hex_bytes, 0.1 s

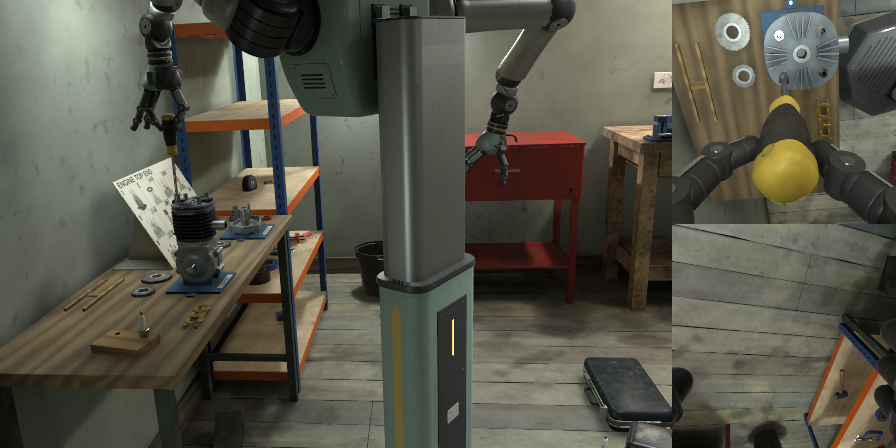R 418 394 1838, -23 96 13, -96 -21 -18, 117, tips 0 -68 145, 23 67 147, 0 67 147, -23 67 147. L -429 157 1566, 0 100 0, 95 0 -31, 28, tips 0 24 144, 23 -77 146, 0 -21 146, -23 -84 143. Base. Camera 596, -1 27 96, 100 5 0

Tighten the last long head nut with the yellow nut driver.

800800800800800800111800800800800800800800800800800800800800800800800800800E1980081580D8008008008007CC81A80080180D800800800
